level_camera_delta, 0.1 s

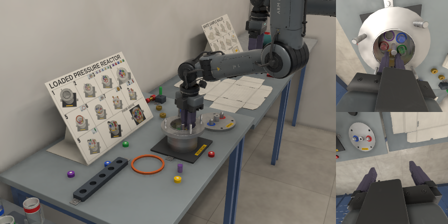R 359 410 1453, 0 100 0, 47 0 88, 94. L 78 611 1173, -1 100 0, -68 -1 73, 19. Base. Camera 1510, 0 43 90, 100 -1 0

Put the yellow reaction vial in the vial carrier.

R500500500 L501477500500500500515 B500500500
